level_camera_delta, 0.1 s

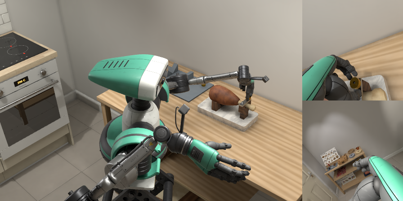R 197 790 856, 90 37 22, 27 -8 -96, 96, tips 15 -12 123, 21 106 124, 4 106 125, -13 107 122, -28 104 102. L 436 1170 1725, 1 100 0, -38 1 -93, 30, tips 15 -24 124, 24 -70 126, 6 -69 125, -10 -40 66, -22 -39 59. Base. Camera 1325, -3 56 83, 100 6 0

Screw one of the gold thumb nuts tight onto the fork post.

R501500500 L501500500500500500493t500496500i500505500m500504500r500500500l500500500 B500500500
